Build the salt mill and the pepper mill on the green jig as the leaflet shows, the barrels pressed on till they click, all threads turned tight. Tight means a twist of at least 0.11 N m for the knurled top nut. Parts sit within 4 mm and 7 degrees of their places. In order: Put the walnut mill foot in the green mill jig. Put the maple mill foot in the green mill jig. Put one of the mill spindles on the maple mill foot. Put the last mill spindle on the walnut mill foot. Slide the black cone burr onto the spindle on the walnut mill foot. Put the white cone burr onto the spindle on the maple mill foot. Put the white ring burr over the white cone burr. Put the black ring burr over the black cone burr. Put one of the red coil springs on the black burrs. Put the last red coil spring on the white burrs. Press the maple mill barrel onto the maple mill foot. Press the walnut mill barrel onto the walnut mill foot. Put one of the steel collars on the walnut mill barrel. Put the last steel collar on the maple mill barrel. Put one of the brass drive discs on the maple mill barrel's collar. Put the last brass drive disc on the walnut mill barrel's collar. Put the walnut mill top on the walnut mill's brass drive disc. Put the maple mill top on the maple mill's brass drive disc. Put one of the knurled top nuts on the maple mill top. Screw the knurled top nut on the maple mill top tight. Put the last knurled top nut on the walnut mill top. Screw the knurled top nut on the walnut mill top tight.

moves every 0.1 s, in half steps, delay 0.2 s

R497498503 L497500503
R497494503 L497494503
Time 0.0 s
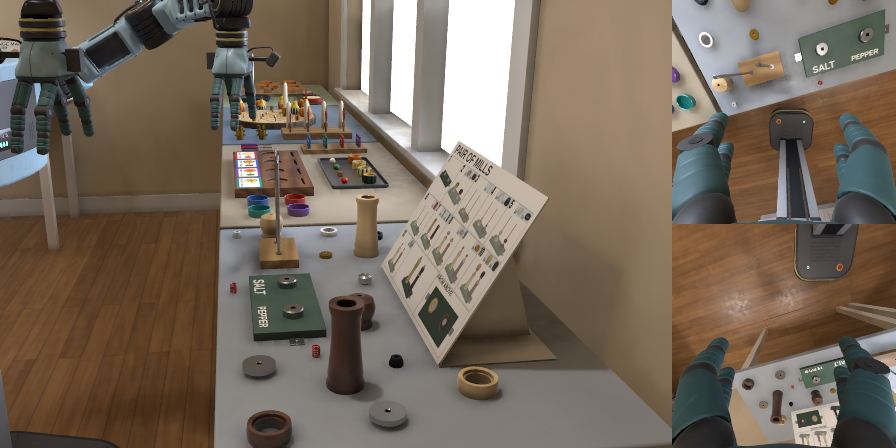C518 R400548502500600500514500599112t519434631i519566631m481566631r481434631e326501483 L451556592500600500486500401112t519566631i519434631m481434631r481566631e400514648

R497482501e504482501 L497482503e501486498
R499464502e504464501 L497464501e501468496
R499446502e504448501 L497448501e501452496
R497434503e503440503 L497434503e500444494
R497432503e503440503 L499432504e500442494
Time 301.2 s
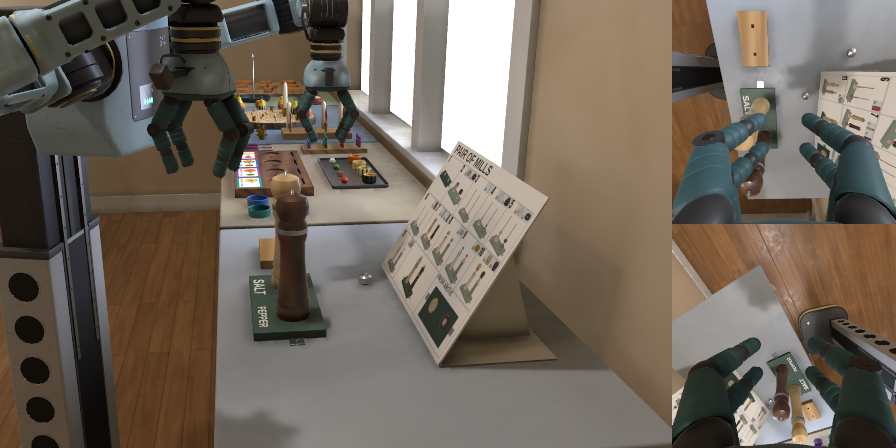C518 R459549466500600501405500532048t518468631i519532631m481532631r481468631e397524436 L496560575500600501599500512036t519526631i519474631m481475631r481526631e477508650

hold
hold
hold
hold
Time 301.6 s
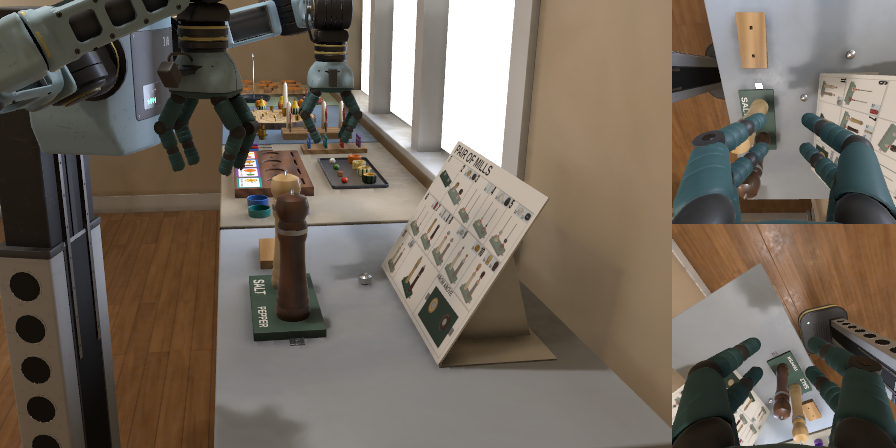C518 R461549468500600500405500532048t518468631i519532631m481532631r481468631e397523437 L497561577500600500599501512036t519526631i519474631m481475631r481526631e477508650

hold
hold
hold
L500508500
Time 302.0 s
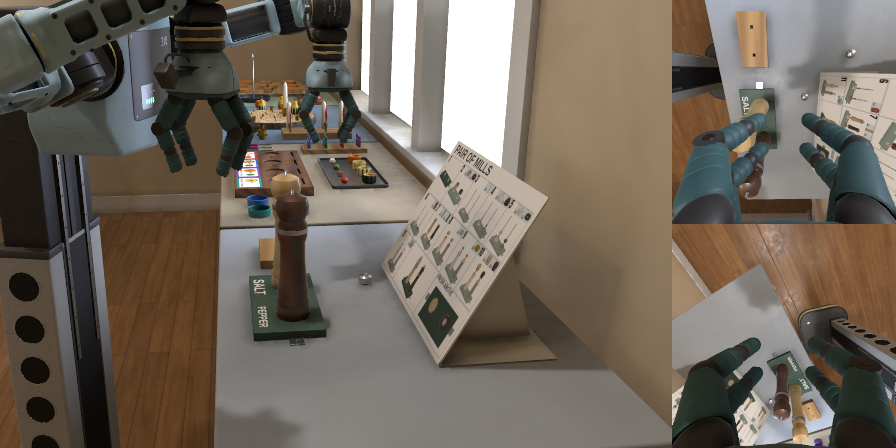C518 R460549467500600500405500532048t518468631i519532631m481532631r481468631e397523437 L497561576500600500599500512036t519526631i519474631m481475631r481526631e477508650

L503520497500502500500
L513546494500506500500
L522572491500510500500
L529596489500514500500
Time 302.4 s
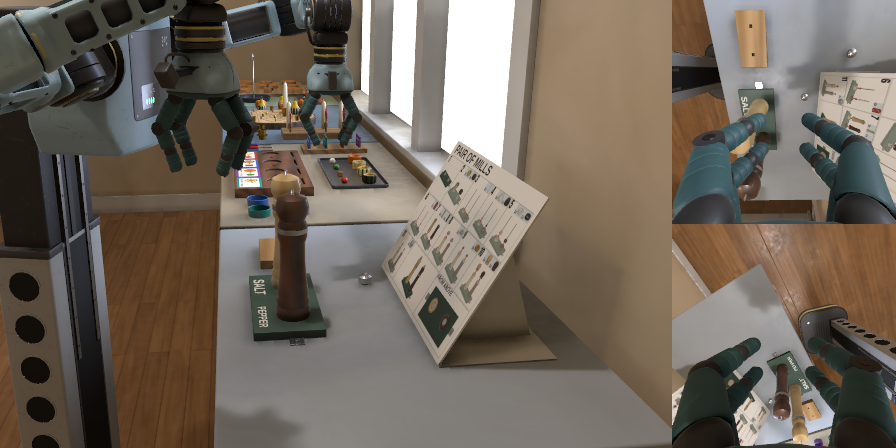C518 R460549468500600500405500532048t518468631i519532631m481532631r481468631e397523437 L498563576500600500599500512036t519526631i519474631m481475631r481526631e477509650

L534612486499516497500
L537622483499518497500
L537626483499518497500
L537628483499518497500
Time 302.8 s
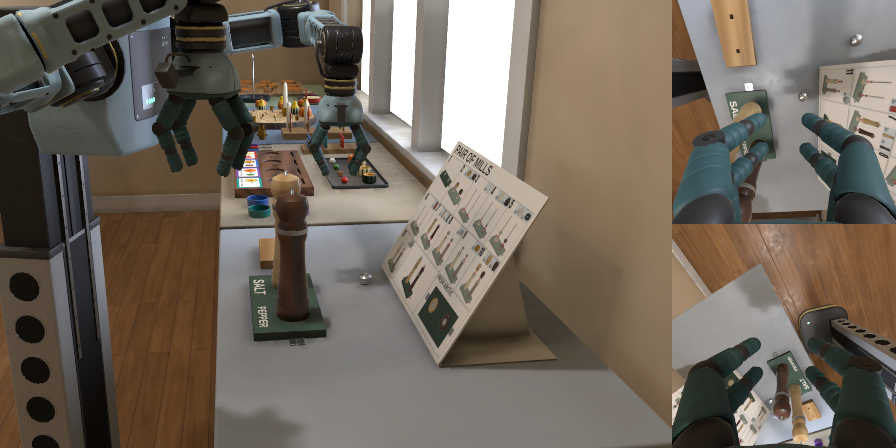C518 R461549468500600500405500532048t518468631i519532631m481532631r481468631e397523437 L503578574499600500600501504036t519526631i519474631m481475631r481526631e479515647

L538626481499518497500
L537626483499518497500
L535622485499516497500
L527610488499512497500
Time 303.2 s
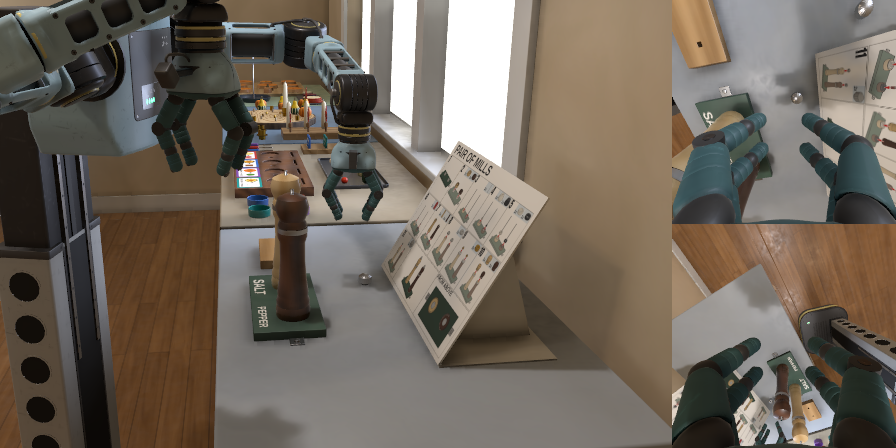C518 R460549468500600500405500532048t518468631i519532631m481532631r481468631e397523437 L509599570499600500600501494036t519526631i519474631m481475631r481526631e482525641

L520594492499510497500
L512568496e498532474
L505544498e500518481
hold
